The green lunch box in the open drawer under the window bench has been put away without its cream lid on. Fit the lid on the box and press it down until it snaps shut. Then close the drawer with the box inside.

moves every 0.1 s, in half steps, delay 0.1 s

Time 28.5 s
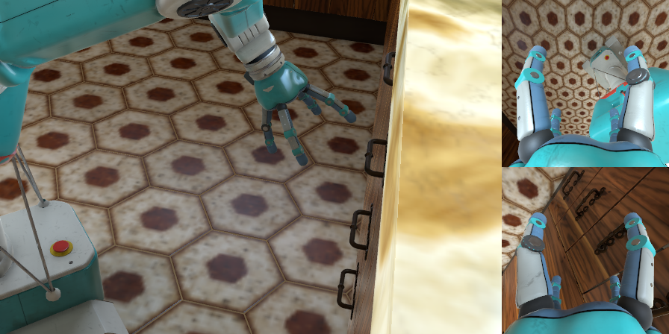C538 R530634446556582486579442480126t500427623i573500623m500573623r427500623e488548395 L457559508500600500552500414126t500573623i573500623m500427623r427500623e404523554

hold
hold
hold
hold
hold
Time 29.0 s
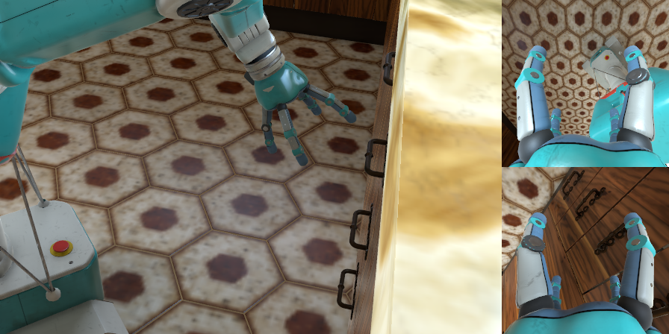C538 R530634446556582486579442480126t500427623i573500623m500573623r427500623e488548395 L457559508500600500552500414126t500573623i573500623m500427623r427500623e404523554

done
